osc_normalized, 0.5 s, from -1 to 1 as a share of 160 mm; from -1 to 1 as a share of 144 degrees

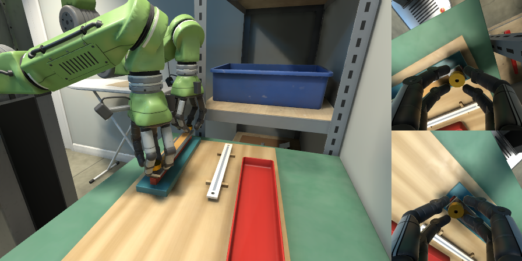R 437 -155 74, 0 1 -100, -67 74 0, 22, tips 19 -19 147, 18 19 146, -18 19 147, -18 -19 147. L 457 73 73, 0 -1 -100, 58 82 -1, 21, tips 18 19 147, 18 -19 147, -18 -19 147, -18 19 147. Base. Camera 598 -518 297, -18 91 -37, 98 19 -1

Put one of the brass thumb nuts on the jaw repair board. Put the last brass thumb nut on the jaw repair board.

[-0.002, 0.000, 0.001, 0.000, 0.002, -0.414, 0.66, 0.000, 0.000, 0.000, 0.000, 0.000, 0.000, 0.000, 0.000, 0.000, 0.000, 0.000, 0.000, -0.002, 0.000, 0.001, 0.000, -0.002, -0.409, 0.67, 0.000, 0.000, 0.000, 0.000, 0.000, 0.000, 0.000, 0.000, 0.000, 0.000, 0.000, 0.000, 0.000, 0.000, 0.000]
